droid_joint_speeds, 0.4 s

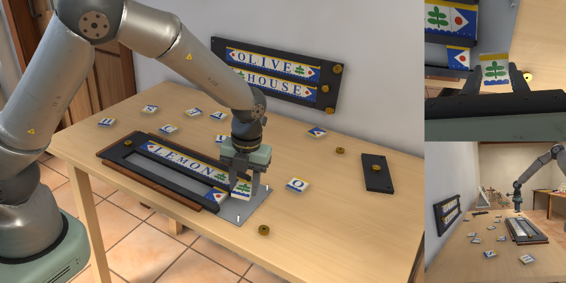R joints 58 30 24 107 -16 47 141, 422 -314 931, 0 0 -100, 23 -97 0, 44. Torso joints 511. Base. Camera -205 -672 1512, 69 50 -53, 59 -81 0

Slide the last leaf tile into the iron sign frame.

[-0.18, 0.10, -0.22, 0.19, 0.01, -0.34, 0.49, 0.69, 0.000, 0.000, 0.000, 0.000]
